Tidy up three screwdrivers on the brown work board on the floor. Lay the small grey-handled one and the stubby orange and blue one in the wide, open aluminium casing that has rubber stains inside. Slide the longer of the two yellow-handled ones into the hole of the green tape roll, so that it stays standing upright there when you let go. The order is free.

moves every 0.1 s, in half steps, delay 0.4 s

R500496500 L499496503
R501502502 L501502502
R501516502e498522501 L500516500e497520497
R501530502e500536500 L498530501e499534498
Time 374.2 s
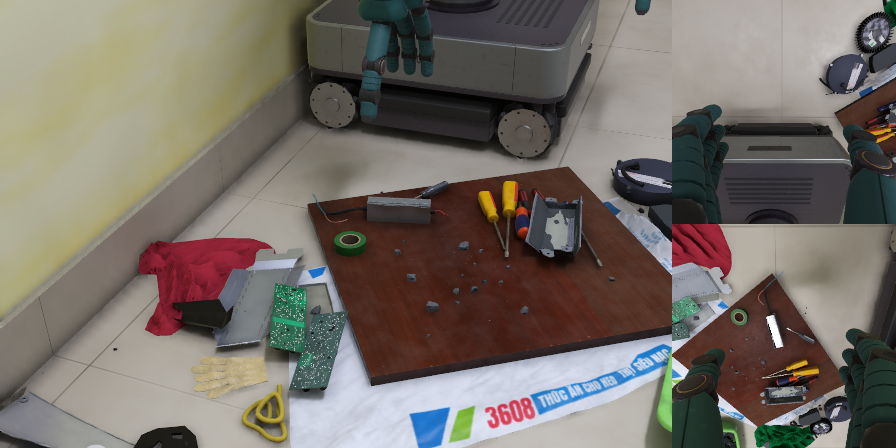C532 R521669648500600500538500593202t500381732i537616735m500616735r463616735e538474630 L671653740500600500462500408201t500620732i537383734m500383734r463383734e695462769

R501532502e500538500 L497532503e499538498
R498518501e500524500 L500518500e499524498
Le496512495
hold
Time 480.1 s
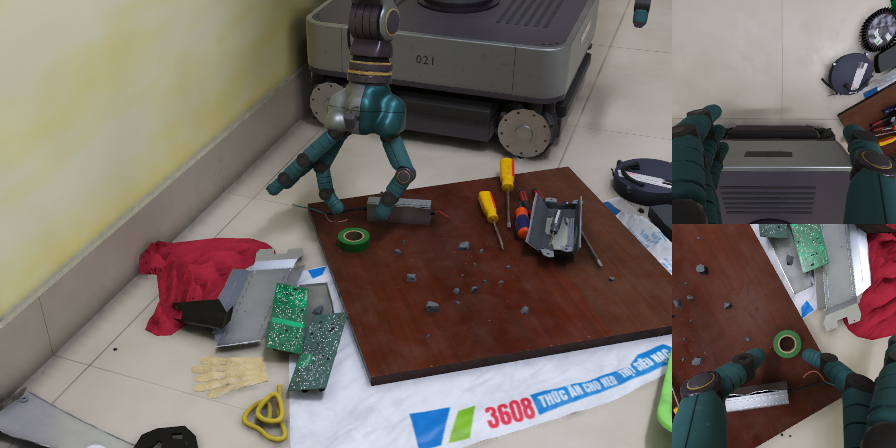C532 R509714622492596472404500528058t500456732i537665706m500542735r463664706e510522659 L671660740500600500462500408201t500620732i537383734m500383734r463383734e695469769

R595502553512496498500t500501500i500500499m500498500r500500499
R597504552512494498500t500505499i500496503m500493498r500496503
R597504552512494498500t500499501i500502498m500504502r500502498e589506477
R596504555510496499500m500503501e591508481
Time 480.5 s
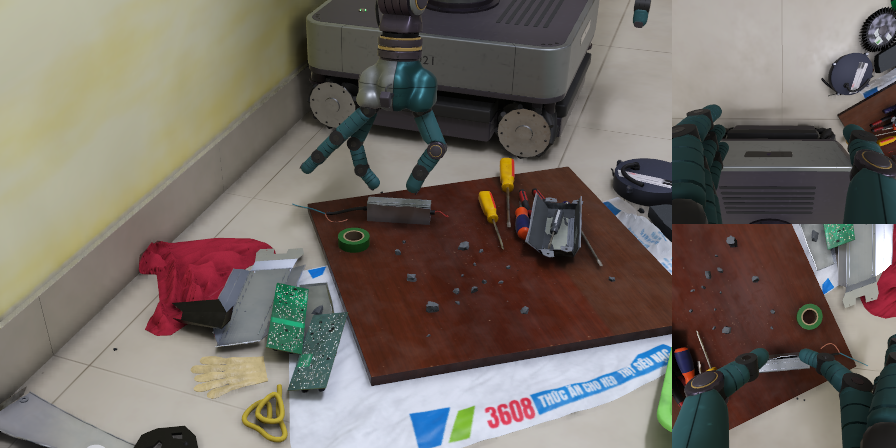C532 R526710631494598479403500525049t500459731i537663708m500537734r463663708e519515650 L671660740500600500462500408201t500620732i537383734m500383734r463383734e695469769

R595502553510496499500
R598502554510494499500
R596502550510494499500
R595504553510494499500
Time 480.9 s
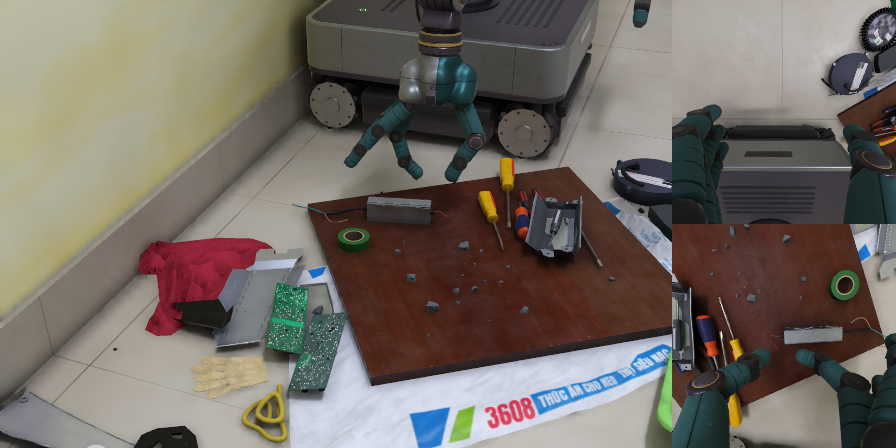C532 R550712645497599487402500521047t500461731i537664707m500536734r463664707e535516645 L671660740500600500462500408201t500620732i537383734m500383734r463383734e695468769

R592508550510496499500
R583522547510496499500
R567534539510496497500
R548536531508498498500
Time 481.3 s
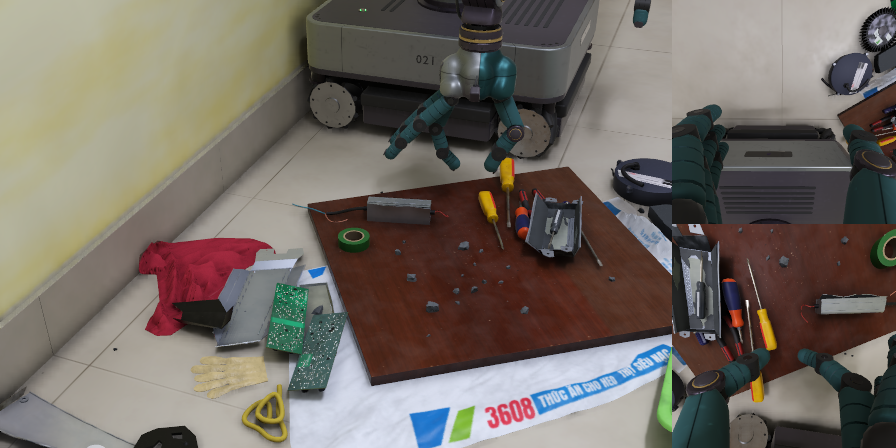C532 R568713654498600492401500517048t500461732i537664706m500537734r463664706e553518644 L671660740500600500462500408201t500620732i537383734m500383734r463383734e695468769

R530528520504500499500
R513512508
R503500503
hold
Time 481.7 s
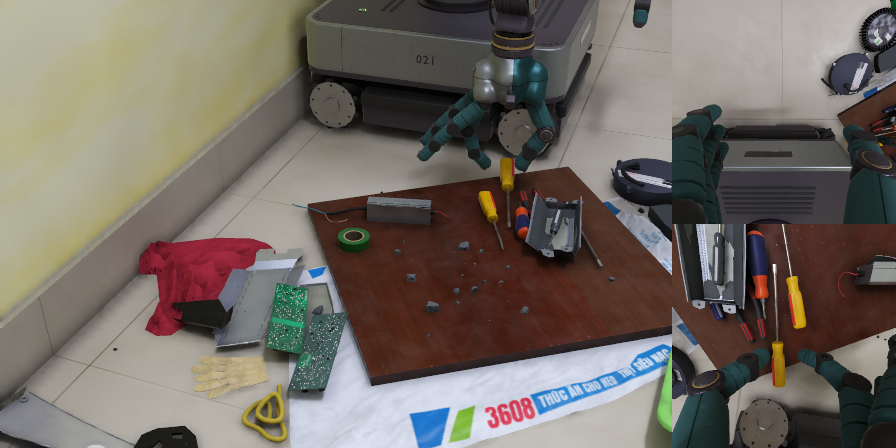C532 R584722664500600500401500515048t500461732i537664706m500537734r463664706e569524649 L671660740500600500462500408201t500620732i537383734m500383734r463383734e695468769

hold
R500508500t500502500m500498500
R499520503t500504500m500496500
R499526503
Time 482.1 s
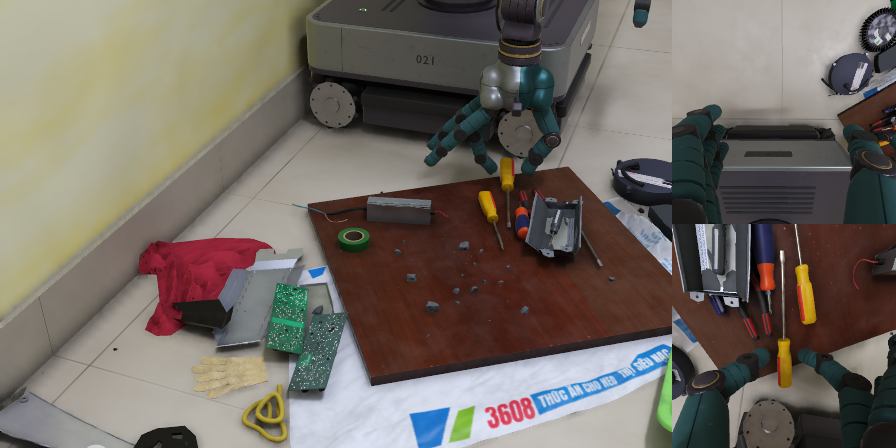C532 R585723665500600500401500515048t500461732i537664706m500537734r463664706e571526651 L671660740500600500462500408201t500620732i537383734m500383734r463383734e695468769

R498522501t500504500m500496500
R498518501t500501500
R499514503t500506498i500494505m500490497r500494505
R500514500t500501500i500500501m500499500r500500501
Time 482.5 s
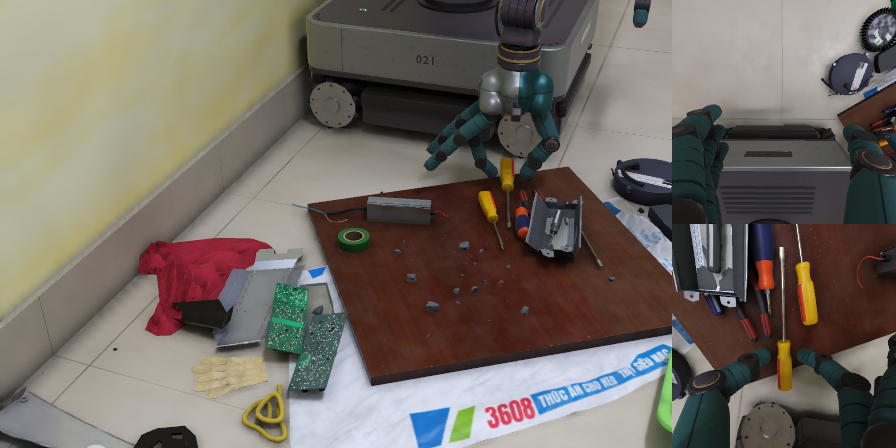C532 R585727665500600500401500515042t500464732i537664706m500534734r463664706e572530654 L671660740500600500462500408201t500620732i537383734m500383734r463383734e695468769

R500512500t500505499i500496504m500493498r500496504
R500506500t500499501i500503498m500503502r500503498
Rt500500501i500501500m500498500r500501500
Rt500498502i500502498m500504502r500502498
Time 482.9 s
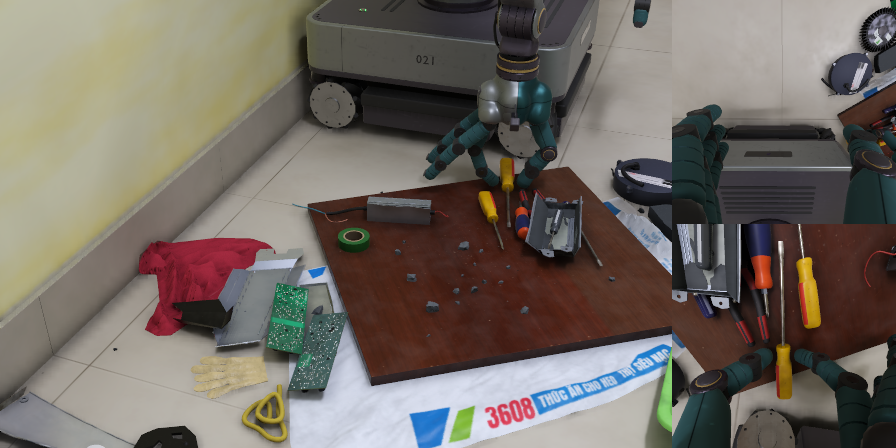C532 R585732665500600500401500515031t500467731i537661709m500527733r463661709e574534657 L671660740500600500462500408201t500620732i537383734m500383734r463383734e695468769

hold
Rt500500501m500500501
Rt500503501m500496501
hold
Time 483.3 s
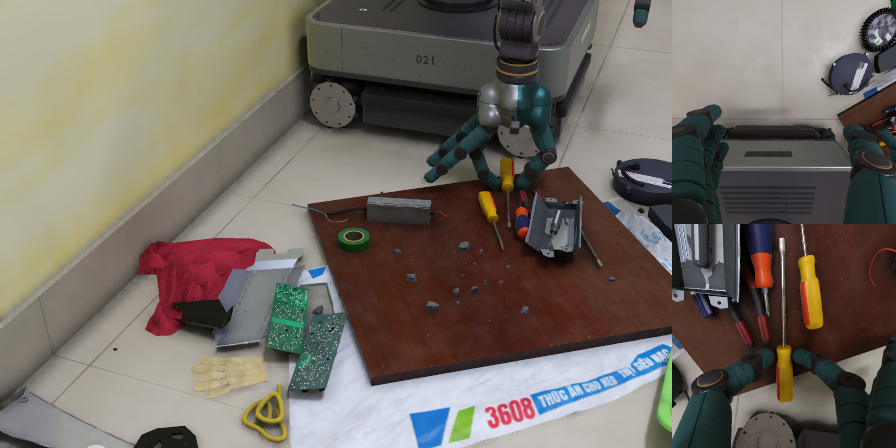C532 R585732665500600500401500515030t500469731i537663708m500527734r463663708e573535658 L671660740500600500462500408201t500620732i537383734m500383734r463383734e695469769

Rt500504500m500495500
Rt500505500m500494500
Rt500505500m500494500
Rt500505500m500495500
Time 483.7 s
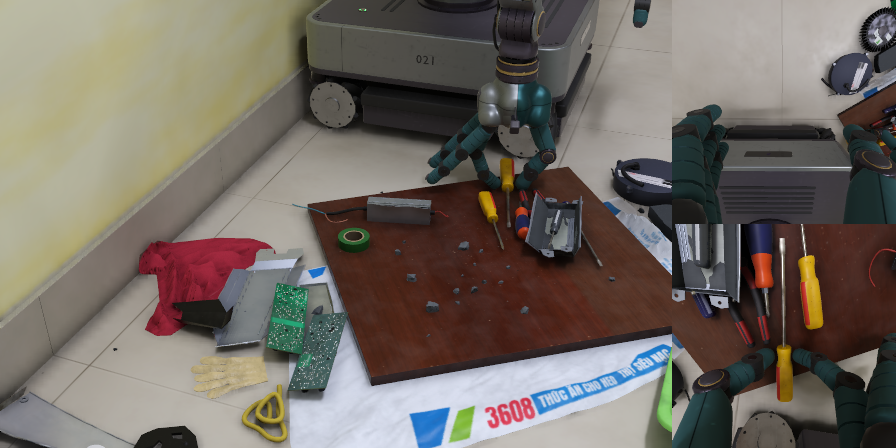C532 R585732665500600500401500515028t500470732i537660710m500526735r463660710e573535658 L671660740500600500462500408201t500620732i537383734m500383734r463383734e695469769

R496502501501500502500t500501499m500498499
R496502501t500503498i500502498m500494497r500502498
Rt500506497i500496504m500491496r500496504
Rt500506498i500490508r500490508
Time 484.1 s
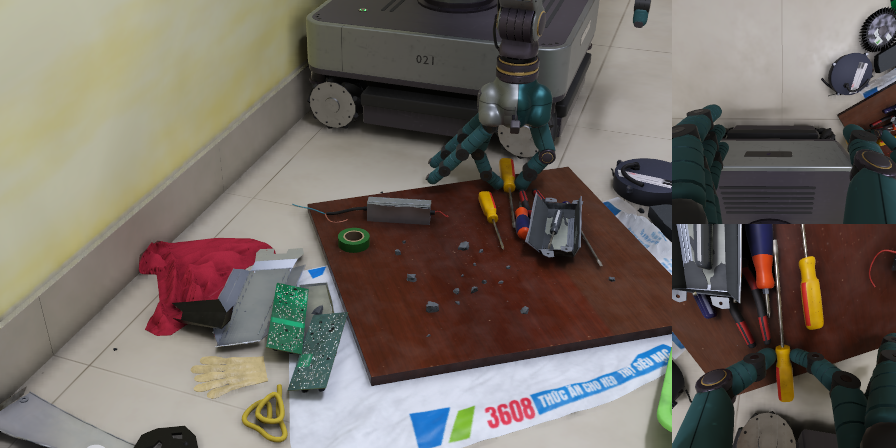C532 R585732665501600500401501515022t500472732i537660710m500522735r463660710e573535658 L671660740500600500462500408201t500620732i537383734m500383734r463383734e695469769

Ri500488509m500493498r500489509
Ri500490508r500490508
Ri500489507r500491506
Ri500491506
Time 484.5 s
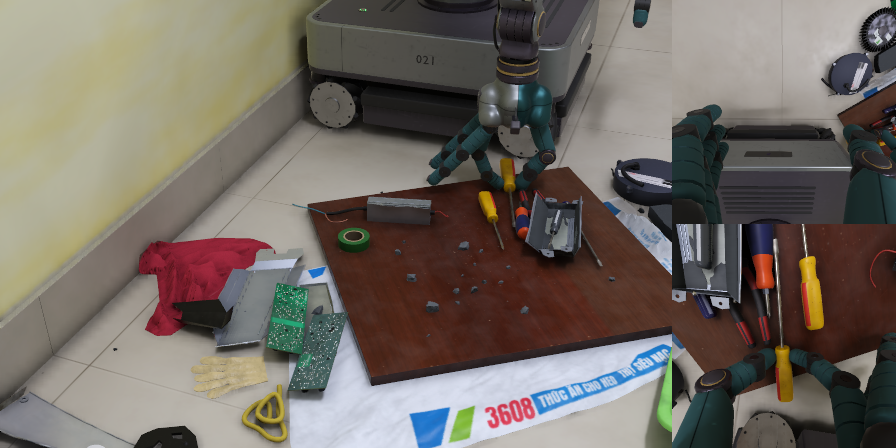C532 R586732665501600500401501515020t500472731i537654716m500521734r463654716e573535658 L671660740500600500462500408201t500620732i537383734m500383734r463383734e695468769

hold
Ri500493504r500493504
Ri500495503r500492505
hold
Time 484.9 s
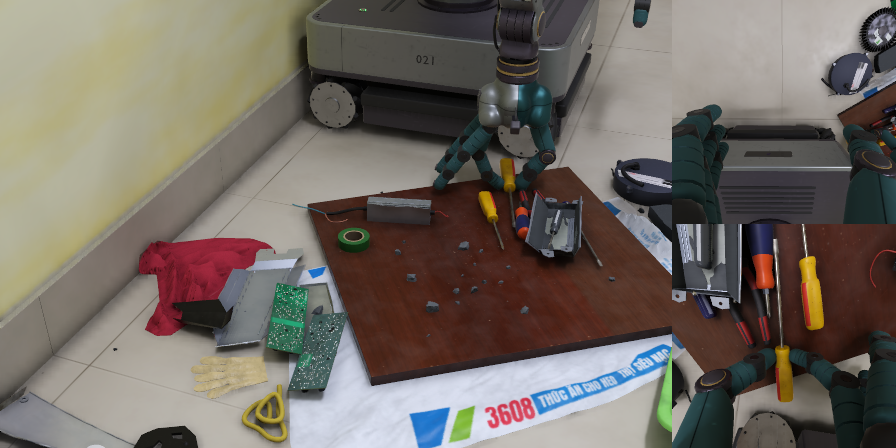C532 R586732665501600500401501515020t500472731i537641725m500521734r463643723e573535658 L671660740500600500462500408201t500620732i537383734m500383734r463383734e695468769

Ri500496502r500494503
R496496501
R496492501
R498486501i500497501r500497501
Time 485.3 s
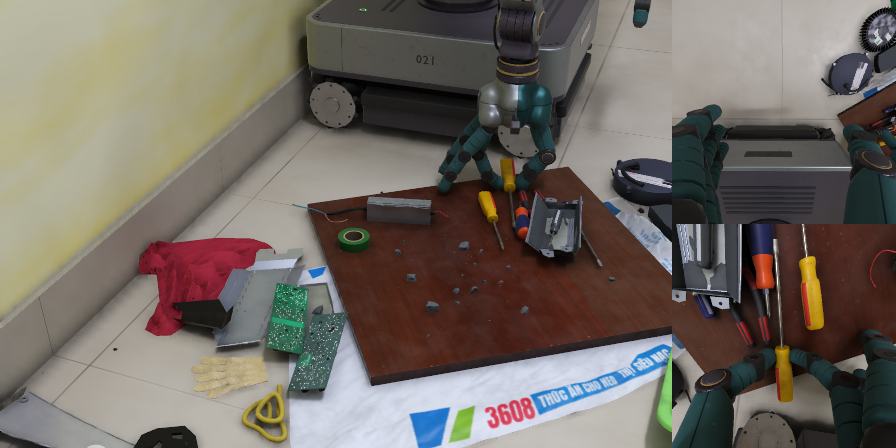C532 R586732665501600500401501515020t500472731i537636728m500521734r463635728e573535658 L671660740500600500462500408201t500620732i537383734m500383734r463383734e695468769

R499480498m500492497r500496502
R499478498506500500500i500497501r500496502
R497478499514500498500i500496501r500496502
R498478494518500496500
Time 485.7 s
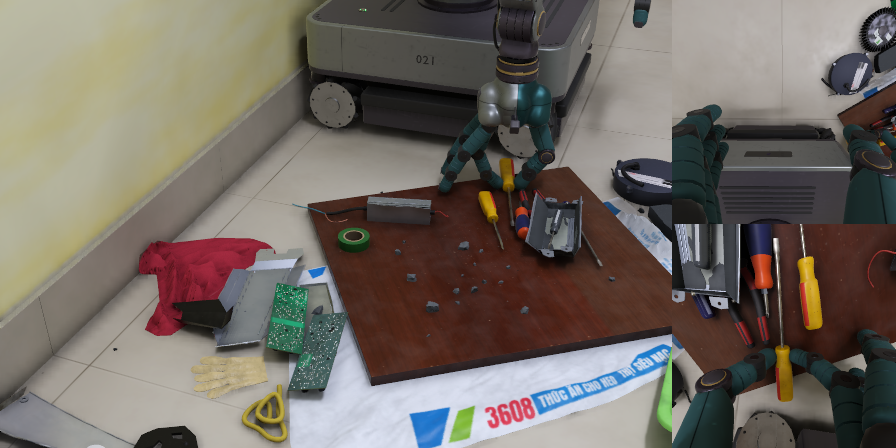C532 R585731665500600500401500515020t500473731i537631730m500521734r463631730e573534657 L671660740500600500462500408201t500620732i537383734m500383734r463383734e695468769

R498476492520500498500i500496501
R498476494523500499500
R499474492520500498500
R500474494520498498500
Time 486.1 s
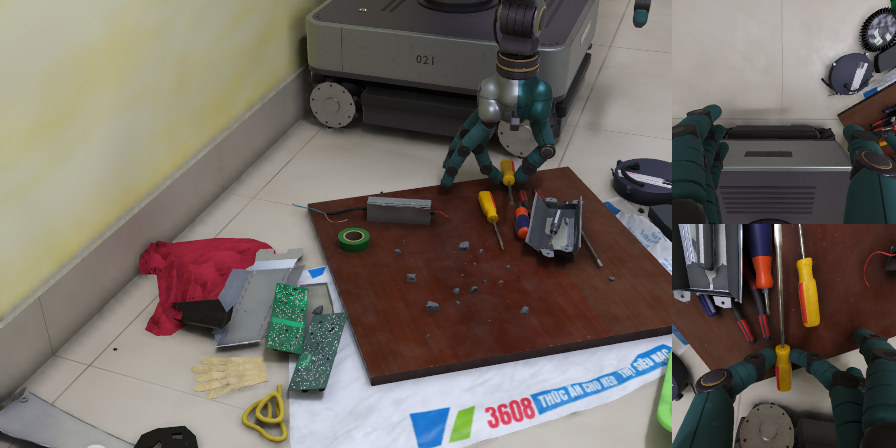C532 R585727664502600508401501515020t500473731i537627731m500521734r463627732e576530654 L671660740500600500462500408201t500620732i537383734m500383734r463383734e695468769

R498476494520498498500
R500478494520498498500
R499480496516498499500
R500486500511500501500
